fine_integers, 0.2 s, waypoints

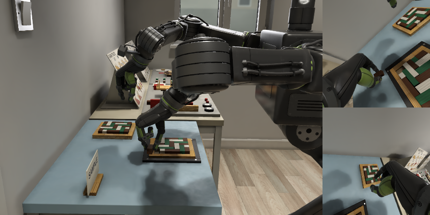R 544 -61 165, 0 0 -100, 81 -59 0, 12, tips 15 28 124, 15 65 126, 7 44 74, -10 41 66, -21 40 59. L 437 107 63, 0 0 -100, -100 0 0, 4, tips 15 -32 124, 16 -58 126, 7 -45 63, -10 -42 56, -22 -41 51. Base. Camera 318 911 419, 10 -95 -28, -99 -11 1
54378,-6148,16524,-27952,-14279,-1,1163,1506,2779,12427,1508,6522,12560,655,4361,7437,-969,4063,6633,-2099,3953,5931,43725,10686,6337,22245,-22160,-18,443,1521,-3211,12447,1576,-5784,12583,674,-4524,6292,-961,-4171,5637,-2152,-4079,5120,0,0,0

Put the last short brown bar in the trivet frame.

54368,-6188,16531,-27950,-14281,-6,1173,1492,2793,12426,1492,6450,12560,567,4386,7464,-972,4066,6650,-2073,3949,5922,43219,6860,6251,23180,-21164,-42,0,1689,-4443,12046,1755,-4643,12198,669,-4471,6328,-1016,-4279,5579,-2118,-4088,5107,-5,16,-1
